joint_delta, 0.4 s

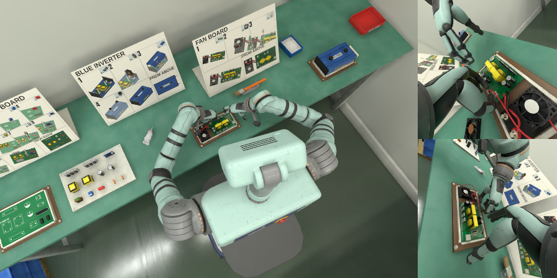R joints 28 45 -27 130 79 -94 37, 394 -133 85, 0 0 -100, 65 76 0, 81, tips 13 -10 103, 18 89 104, 3 90 105. L joints 42 16 -35 94 84 -95 -3, 436 -28 31, 0 0 -100, -8 100 0, 6, tips 15 -26 91, 15 -52 92, 5 -36 62. Torso joints 257. Base. Camera 3 156 1177, 29 -12 -95, -40 -91 -1

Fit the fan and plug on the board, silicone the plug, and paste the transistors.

L500500500500501500500494t500495500i501508500m500500500 B500500500
